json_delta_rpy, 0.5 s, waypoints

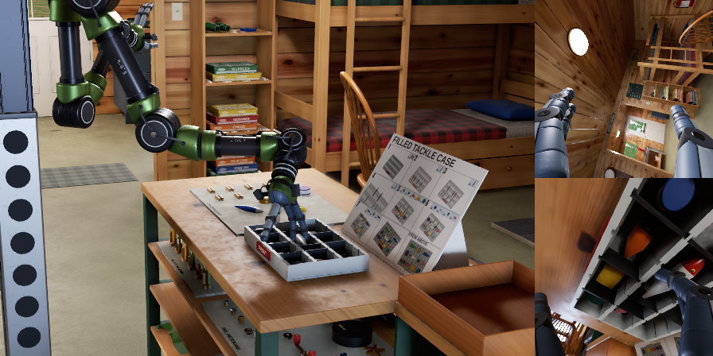R 475 -541 52, 0 -28 -96, 78 60 -17, 126, tips 0 -104 126, 12 49 146, -12 76 146. L 410 586 478, 64 71 29, 19 22 -96, 126, tips 0 75 145, 12 -74 147, -12 -74 147. Base. Camera -249 -2288 718, 35 90 -26, 93 -36 1

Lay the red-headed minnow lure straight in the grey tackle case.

{"right": {"position": {"x": 0.1, "y": 0.2, "z": -19.1}, "rotation": {"roll": 0.0, "pitch": -0.1, "yaw": 0.0}, "thumb": {"thumb_x": 0.0, "thumb_y": 0.5, "thumb_z": 0.3}, "index": {"index_x": 0.0, "index_y": 5.9, "index_z": -0.6}, "middle": {"middle_x": 0.0, "middle_y": -7.3, "middle_z": 2.8}}, "left": {"position": {"x": 0.0, "y": -0.1, "z": 0.1}, "rotation": {"roll": 0.0, "pitch": 0.1, "yaw": 0.0}, "index": {"index_x": 0.0, "index_y": -0.1, "index_z": 0.0}, "middle": {"middle_x": 0.0, "middle_y": -0.1, "middle_z": 0.0}}, "base": {"forward": 0.2, "left": 0.2, "turn_left": 0.0}}
